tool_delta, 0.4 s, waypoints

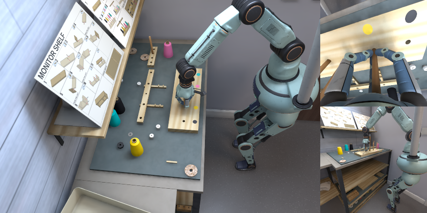R 45 1125 883, -2 100 0, -80 -2 -60, 7, tips 0 -10 146, 12 6 145, -10 4 146. Base. Camera 2053, -6 79 61, 100 8 0

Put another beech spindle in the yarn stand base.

R500499511501500500505t500497500i503502501m497502500
